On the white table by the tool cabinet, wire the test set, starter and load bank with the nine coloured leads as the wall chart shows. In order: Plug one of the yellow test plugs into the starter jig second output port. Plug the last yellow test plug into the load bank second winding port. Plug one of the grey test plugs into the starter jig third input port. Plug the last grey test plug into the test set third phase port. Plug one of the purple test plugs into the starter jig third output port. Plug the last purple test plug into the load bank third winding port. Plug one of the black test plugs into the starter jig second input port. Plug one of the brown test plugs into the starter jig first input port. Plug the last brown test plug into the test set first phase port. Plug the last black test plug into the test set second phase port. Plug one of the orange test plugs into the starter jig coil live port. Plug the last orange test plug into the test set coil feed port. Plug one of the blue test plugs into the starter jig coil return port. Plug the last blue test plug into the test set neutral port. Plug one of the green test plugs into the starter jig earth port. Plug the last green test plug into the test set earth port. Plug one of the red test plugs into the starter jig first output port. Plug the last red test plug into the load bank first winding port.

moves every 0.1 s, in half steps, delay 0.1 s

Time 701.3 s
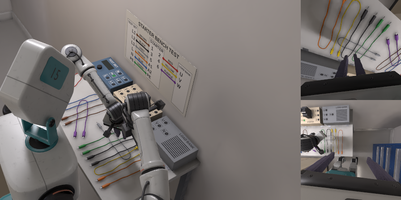C543 R515734430506599516544512411128e525694350 L499806506512594533407500536022e441716534

R547492465508504497500 L526530488510532494500
R543494468506504496500e495518457 L525530490508532493500
R538494470506504496500 L525532490508534493500
R533494474505504498500 L522532491508532493500
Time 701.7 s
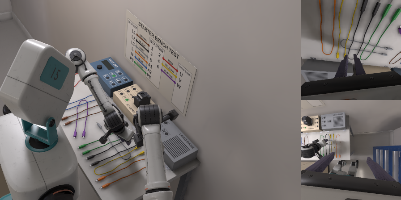C543 R525733422508597522541517410128e525700340 L505813504524591534418500558022e445719532

R531494478505504498500 L521530490505526494500
R527496482 L518524491503518495500
R514498489 L509514496501510498500
L503506499
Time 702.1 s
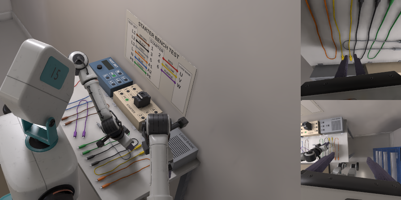C543 R531731417510596526539520410128e524703334 L510819502535588533431500573022e447723532

hold
hold
L519498516506500492496e504496496
L537498534512500486500
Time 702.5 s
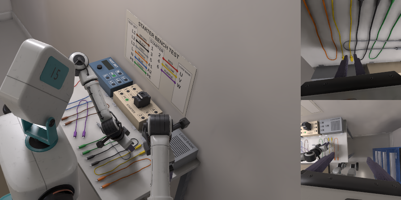C543 R532731417510596525539520410128e524704334 L510820502535588532433500574022e447723532

L545500540514500485500
L543502539514500485500
L542508537515500483500
L537518534515500483500e513540496
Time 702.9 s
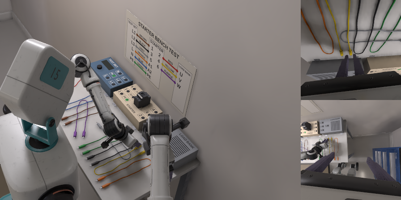C543 R532731417510596525539519410128e524704334 L519820510544580540433500574018e449725531

L526526524515500483500e509558500
R500500500 L512530511514500485500e511556496
Re500500500 L505524503510500489500e506542496
L501514498505500494500e502528501
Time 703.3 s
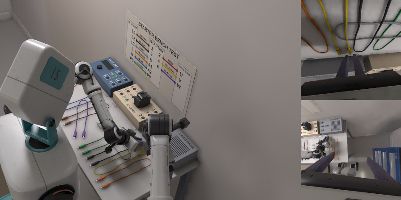C543 R532731417510596525539519410128e524704334 L524825515553570549432500574018e451735530

L490508493e496520503
L482502487e493518505
L480500481
L480500481
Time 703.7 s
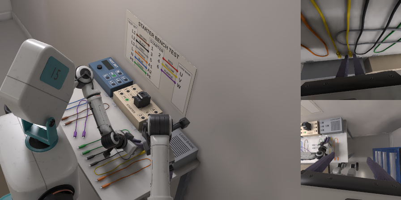C543 R532731417510596525539519410128e524704334 L523827513555567550432500574018e451740531

L483500485
L489500490
L494502495
hold
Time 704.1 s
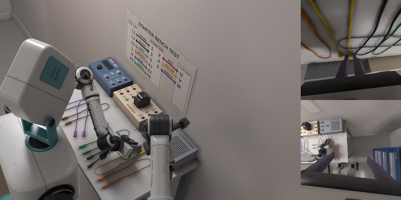C543 R532731417510596525539519410128e524704334 L519827510555567550432500574018e451741531

L500500500
L500500500500500500482
hold
hold
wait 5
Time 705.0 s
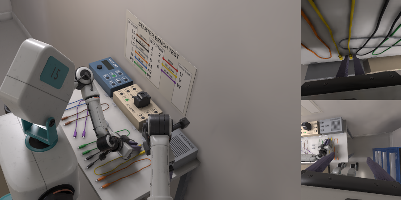C543 R532731417510596525539519410128e524704334 L519827510555567551432500574017e451741530

hold
hold
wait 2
L501482498496492503500
L502464496492484507500
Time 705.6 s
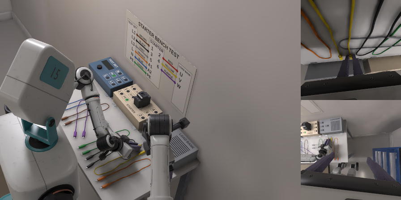C543 R532731417510596525539519410128e524704334 L519827510554567551432500573013e451741530

L504456496488478510500
L504456496487474512500
L504454493485470512500
L504454493483468512500
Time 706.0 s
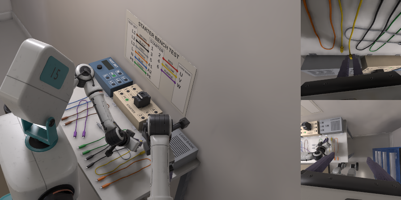C543 R532731417510596525539519410128e524704334 L520816509537576553418500557013e453735528

L504454493483468512500
L503454495481468511500
L504454497480468508500
L503454499481468506500
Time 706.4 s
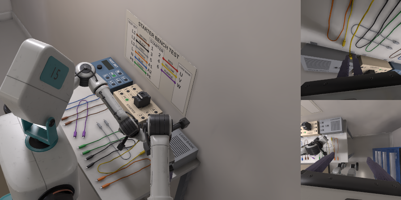C543 R532731417510596525539519410128e524704334 L521807507520585549408500539013e455732526

L501456503481468506500
L501456507480468504500
L499458515480468504500
L495462522480468504500e490484506
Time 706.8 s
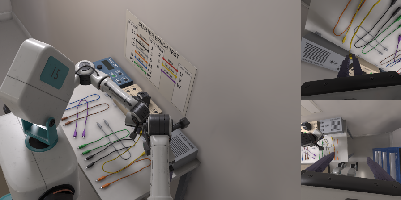C543 R532731417510596525539519410128e524704334 L521797508506592539401500515013e456729525

L495468529479468501500
L495470533479468498500
L494476539479468498500
L493480541481468497500
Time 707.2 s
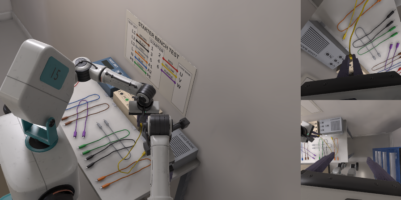C543 R532731417510596525539519410128e524704334 L520790515498597524400500491013e452727528

L494486542481468497500
L498486544480468495500
L502488546481468493500
L508490547481468493500
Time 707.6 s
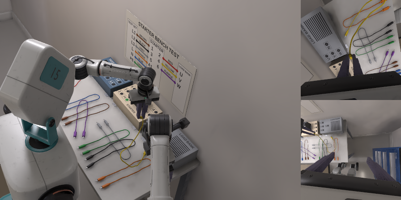C543 R532731417510596525539520410128e524704334 L519787526498600506407500464013e447728533

L513490545480468490500
L516492544483468489500
L520494541484468487500
L524494541484468487500
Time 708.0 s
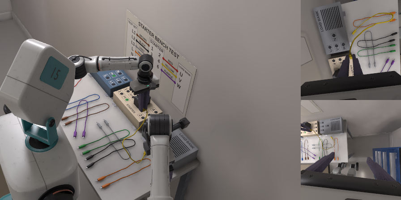C543 R532731417510596525539519410128e524704334 L522785534504600494416500445013e445729535

L525494539484468487500e496502503
L526496538485468486500e493502505
L527496536486468484500
L528498534487468482500
